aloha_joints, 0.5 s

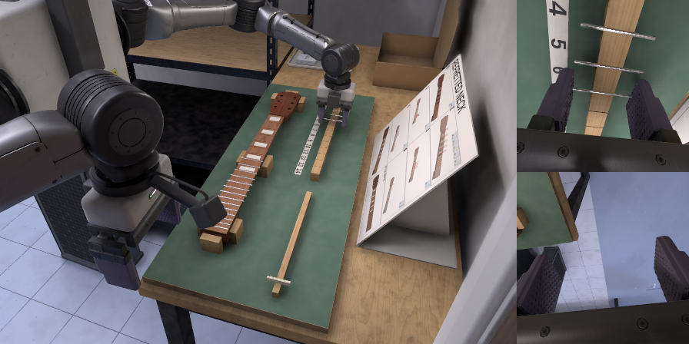R joints 117 68 -101 129 -74 94 -119, 380 -300 274, 0 0 -100, 0 -100 0, 94. L joints 71 64 -84 93 81 -80 -62, 519 427 51, 0 0 -100, 100 -2 0, 54. Torso joints 336. Base. Camera 606 -572 638, -23 75 -62, 96 29 -1
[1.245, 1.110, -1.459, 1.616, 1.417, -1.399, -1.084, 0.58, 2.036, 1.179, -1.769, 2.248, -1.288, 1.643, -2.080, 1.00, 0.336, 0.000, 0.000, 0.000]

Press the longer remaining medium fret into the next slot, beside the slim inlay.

[1.281, 1.136, -1.423, 1.857, 1.422, -1.496, -0.878, 0.46, 2.036, 1.179, -1.769, 2.248, -1.288, 1.643, -2.080, 1.00, 0.335, 0.000, 0.000, 0.000]
